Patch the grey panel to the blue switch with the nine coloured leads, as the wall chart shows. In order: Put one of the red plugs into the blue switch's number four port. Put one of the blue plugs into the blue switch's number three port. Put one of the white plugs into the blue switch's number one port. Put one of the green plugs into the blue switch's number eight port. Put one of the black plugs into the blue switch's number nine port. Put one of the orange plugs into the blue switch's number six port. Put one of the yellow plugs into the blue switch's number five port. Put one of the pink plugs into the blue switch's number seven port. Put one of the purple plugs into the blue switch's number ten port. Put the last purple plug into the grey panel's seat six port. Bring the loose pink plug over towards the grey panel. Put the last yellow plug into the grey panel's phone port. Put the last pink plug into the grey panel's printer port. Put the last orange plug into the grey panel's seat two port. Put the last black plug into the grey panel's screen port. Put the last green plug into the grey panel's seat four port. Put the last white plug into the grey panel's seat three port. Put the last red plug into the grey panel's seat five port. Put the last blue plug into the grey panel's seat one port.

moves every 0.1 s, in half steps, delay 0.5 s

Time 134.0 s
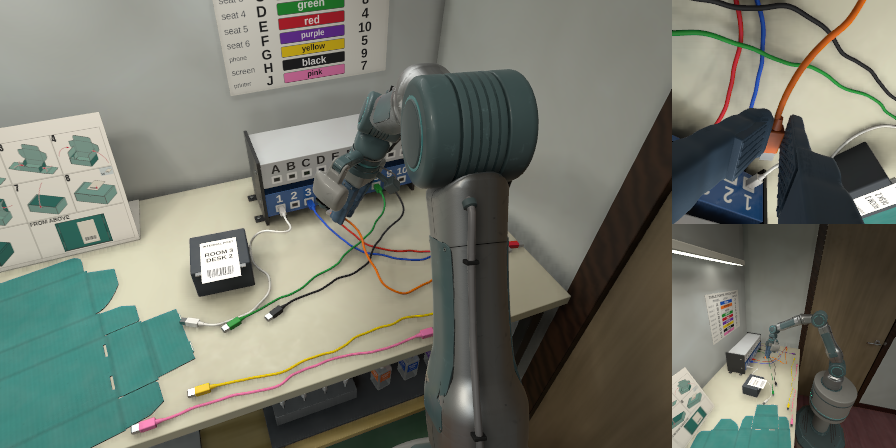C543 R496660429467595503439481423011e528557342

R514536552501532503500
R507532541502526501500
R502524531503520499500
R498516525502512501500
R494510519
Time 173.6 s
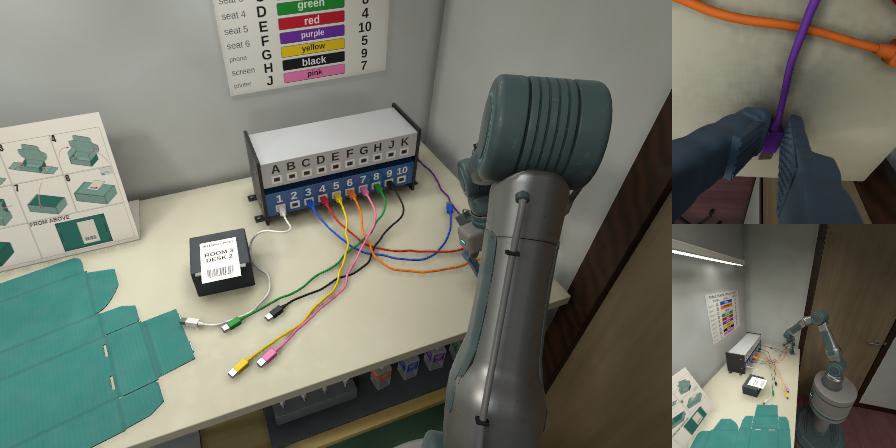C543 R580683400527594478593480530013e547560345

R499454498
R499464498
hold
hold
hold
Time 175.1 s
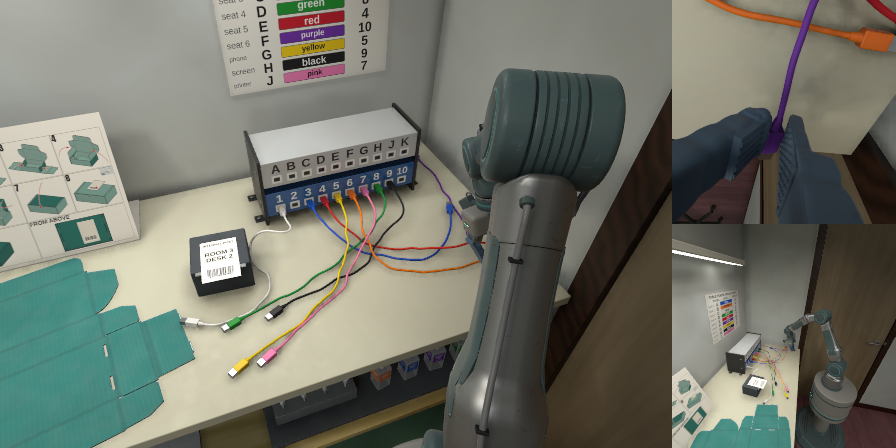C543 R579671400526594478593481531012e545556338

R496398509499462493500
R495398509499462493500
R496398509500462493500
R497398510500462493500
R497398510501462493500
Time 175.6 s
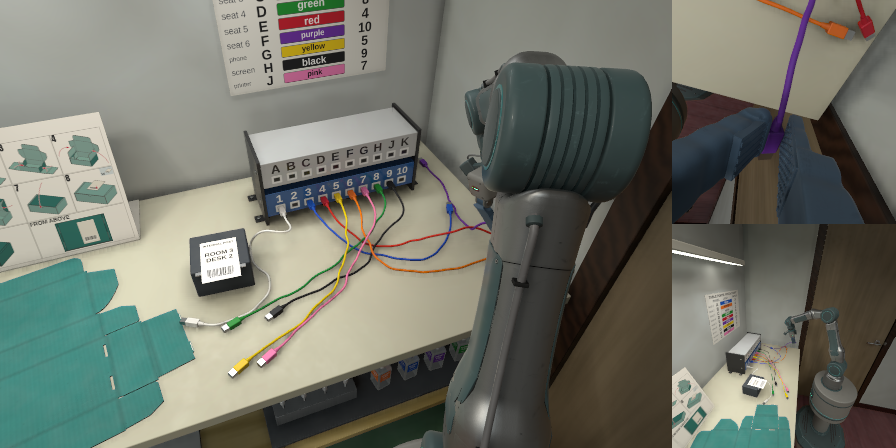C543 R579646402532593483586479547012e541549327

R494398509503462494500
R495396510503462495500
R495396509501462494500
R495400511501462494500
R493402508504462495500
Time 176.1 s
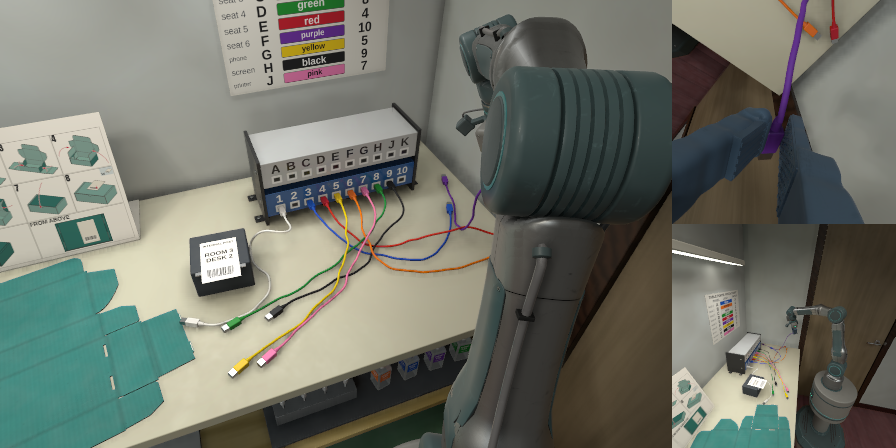C543 R578619405542591496563475574012e538545315

R487406506505462496500
R481412501504462494500
R472420499503460495500
R466428494503460497500
R460438491504462499500
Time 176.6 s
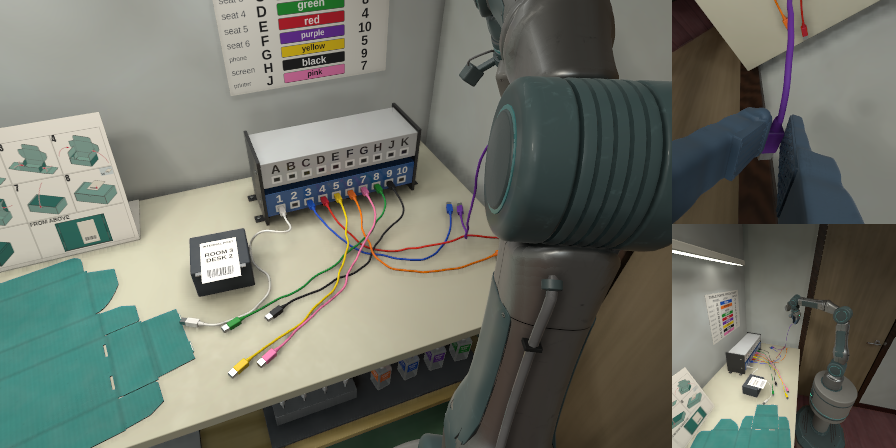C543 R577593408545589512532471590012e536544307

R455444489504462500500
R447452484502462498500
R441458480502462498500
R436464478502462500500
R431468474502462502500
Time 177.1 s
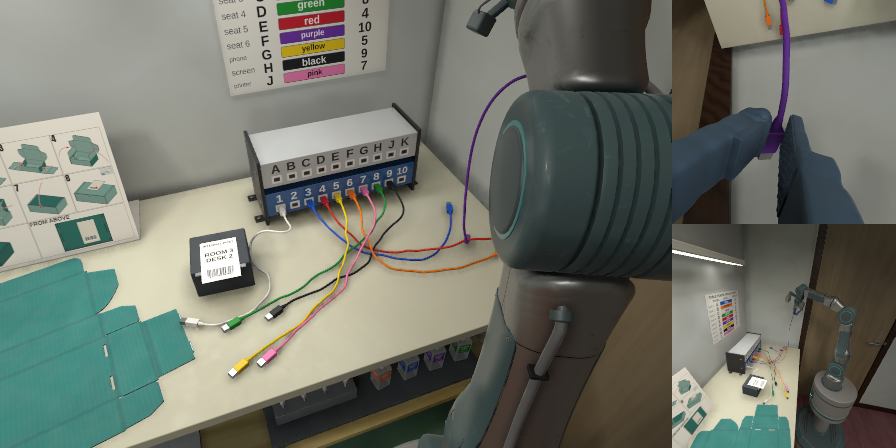C543 R572571409540586530497468595012e535542299

R430474473501464502500
R429476471500464500500
R432480472500466500500
R433480473500466500500
R439482474501468503500
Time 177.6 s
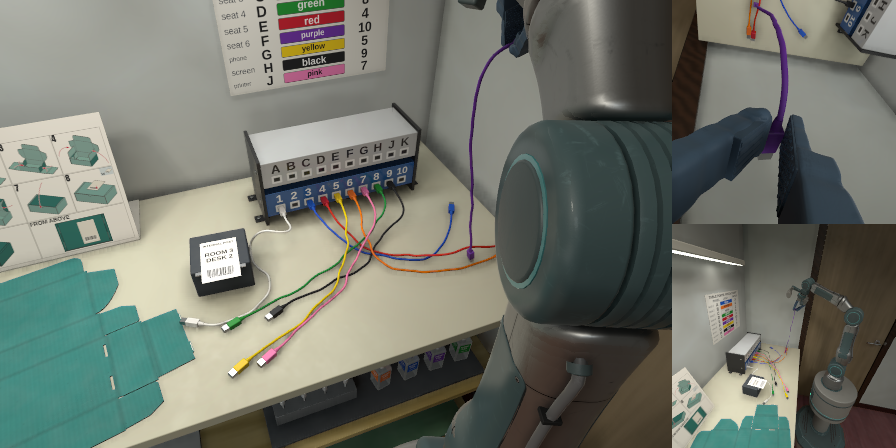C543 R557559405528585544464467587012e534542290

R444482477501472503500
R455486480499478502500
R468490485500484500500
R485494490
R497496495
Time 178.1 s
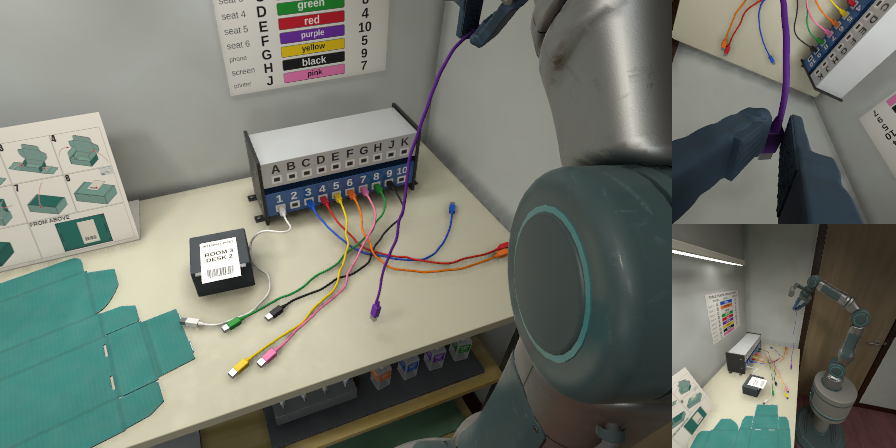C543 R541554399515585551440466573012e534542281

hold
R501498499500498500500
hold
hold
hold
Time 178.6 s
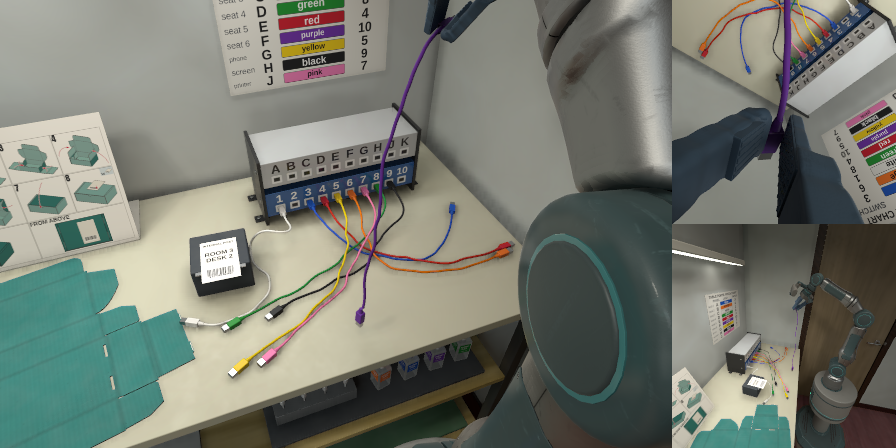C543 R529551394503585553427466559012e535542278

hold
hold
R501498499
hold
hold
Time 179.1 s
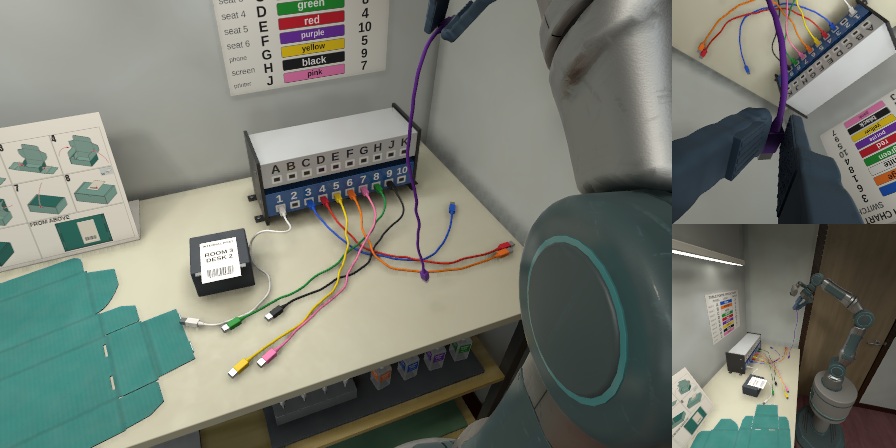C543 R529550394503585553426466558012e535542278

hold
hold
hold
hold
hold
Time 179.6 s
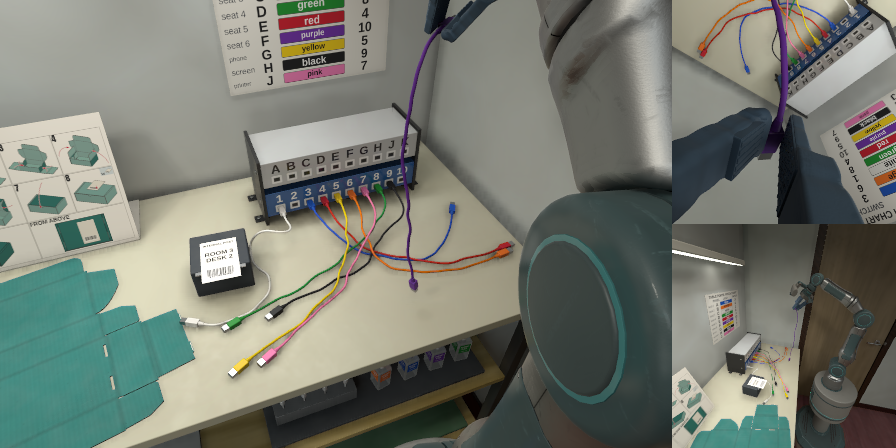C543 R529551394503585553426466558012e535542278

hold
hold
hold
hold
hold
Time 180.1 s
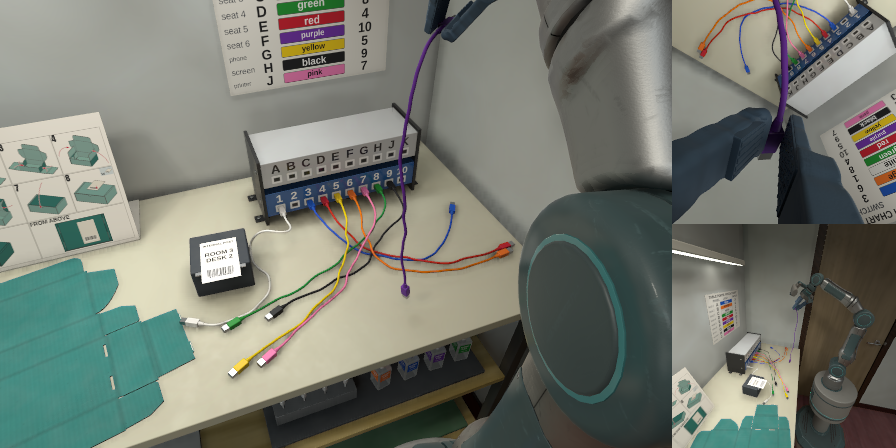C543 R529551394503585553426466558012e535542278

hold
hold
hold
hold
hold
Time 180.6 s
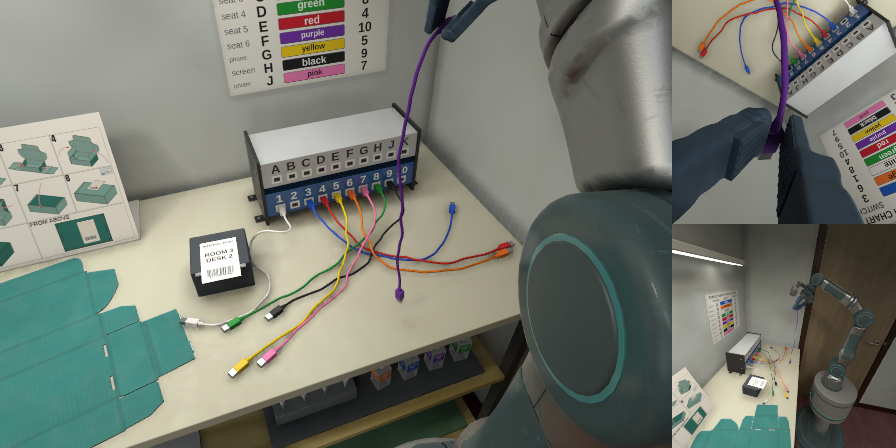C543 R529551394503585553426466558012e535542278

hold
hold
hold
hold
hold
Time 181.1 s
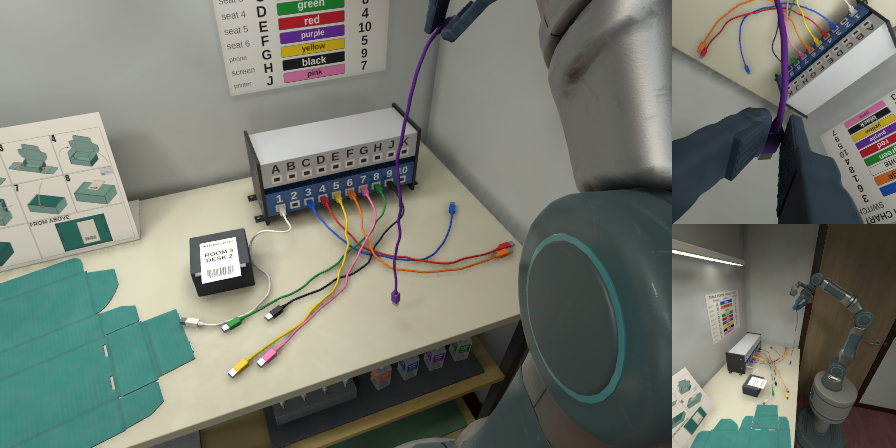C543 R529551394503585553426466558012e535542278

hold
hold
hold
hold
hold
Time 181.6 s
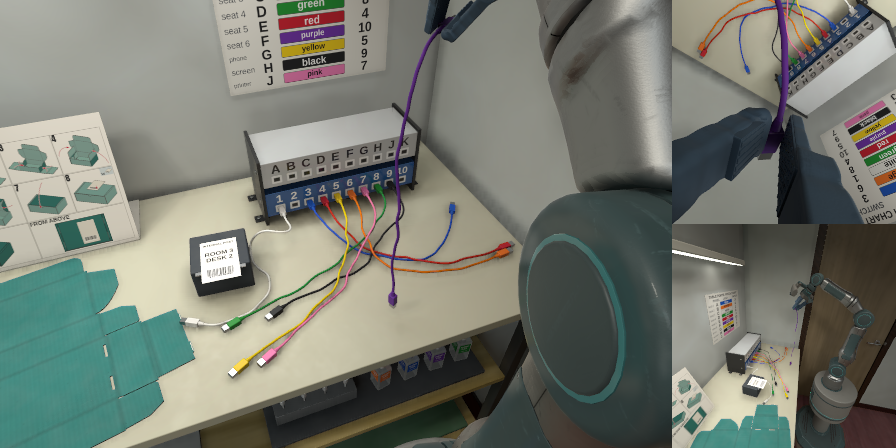C543 R529551394503585553426466558012e535542278

hold
hold
hold
hold
hold
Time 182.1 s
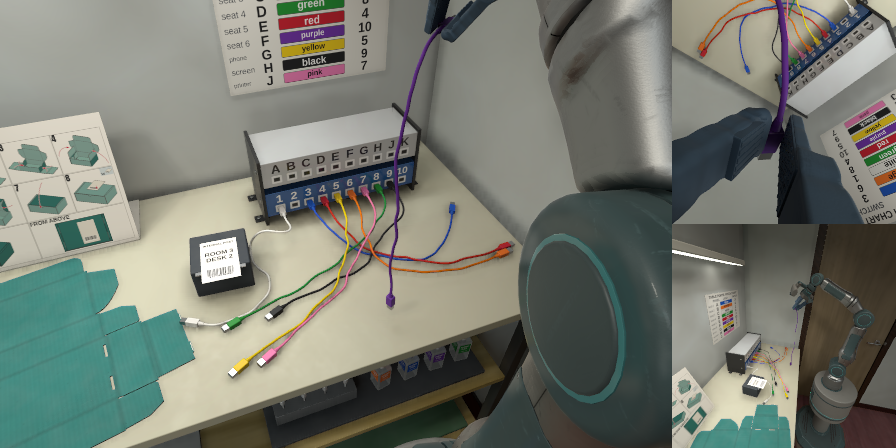C543 R529551394503585553426466558012e535542278

hold
hold
hold
hold
hold
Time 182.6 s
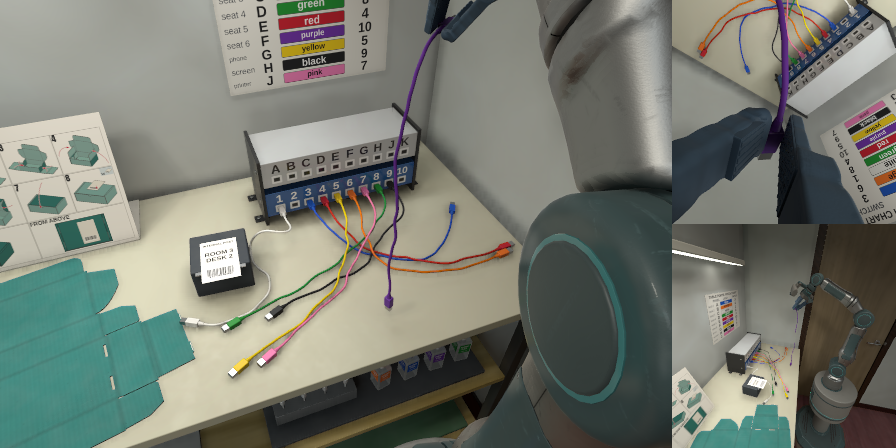C543 R529551394503585553426466558012e535542278

hold
hold
hold
hold
hold
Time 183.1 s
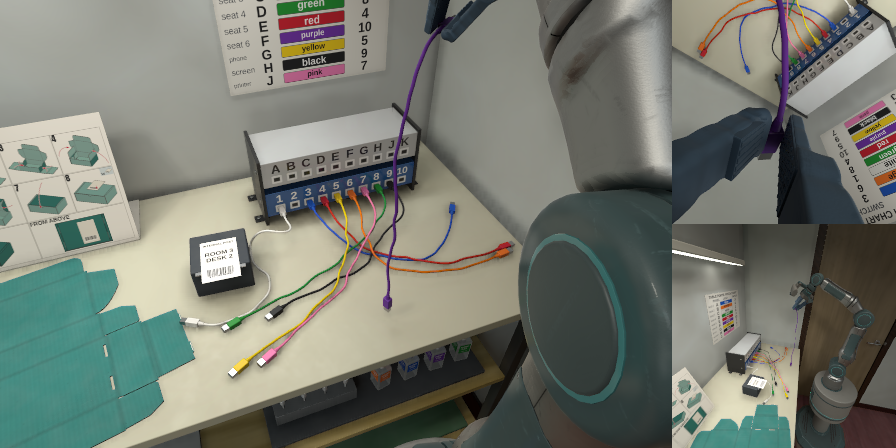C543 R529551394503585553426466558012e535542278

hold
R500516500
R502534507
R506552517
R515562525499496501500
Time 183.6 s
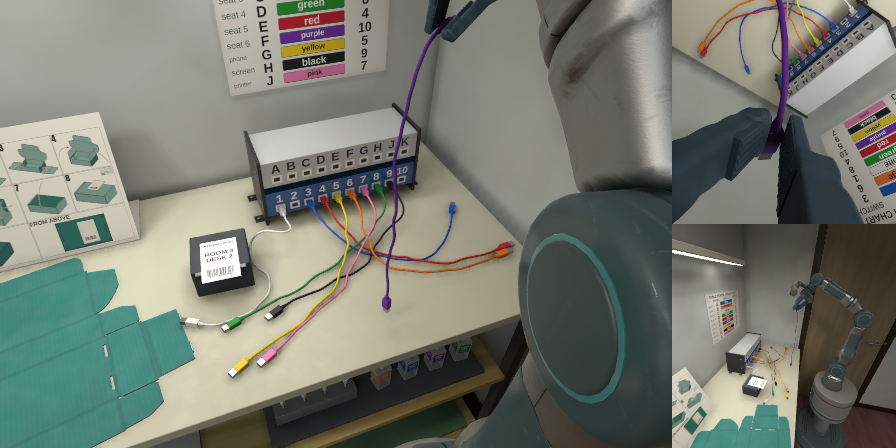C543 R529551394503585553426466558012e535542278

R534562534499490501500
R549554541500486503500
R560546548500482503500
R564542549500482500500
R567544550500480500500
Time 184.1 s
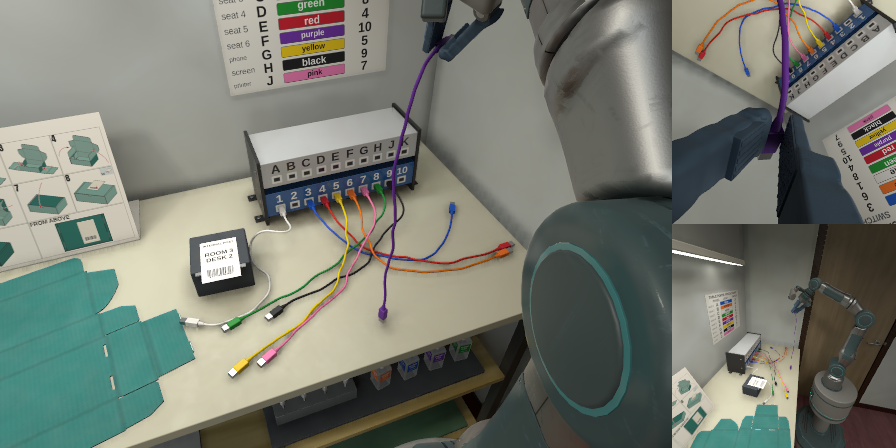C543 R530559397502585553426466558012e535543277

R565546550498480501500
R562550551498478501500
R555558554498478501500
R540570555498476501500
R525578555498472501500
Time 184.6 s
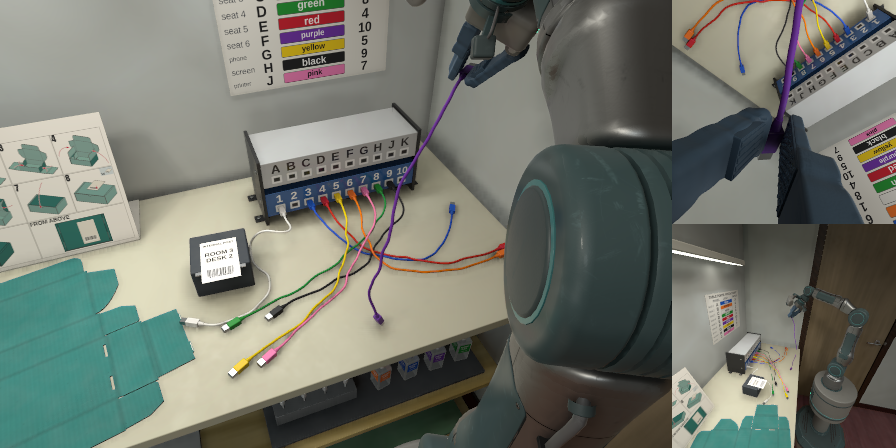C543 R544573410493585552419465546012e533542285

R507586551497472499500
R493590547498472501500
R480592542498474501500
R474592541498474501500
R470592540498474501500
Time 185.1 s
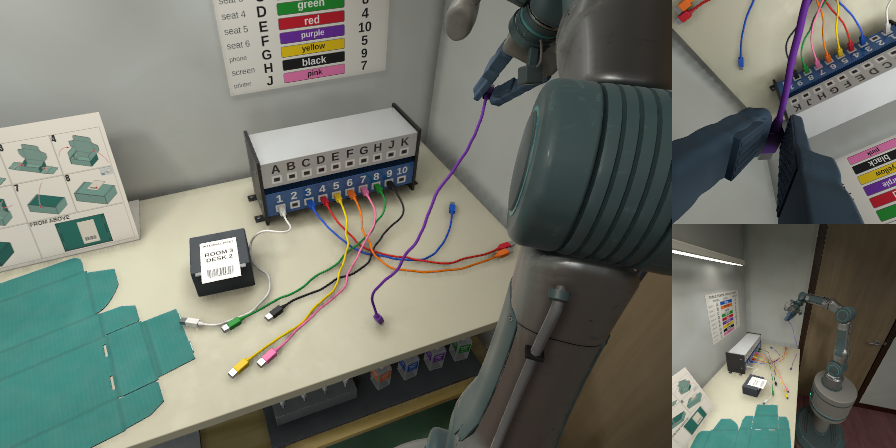C543 R557590425480586547411464528012e539543303

R470592540496472501500
R473592539496472501500
R473592540498474500500
R473592540498474500500
R473590541498474500500
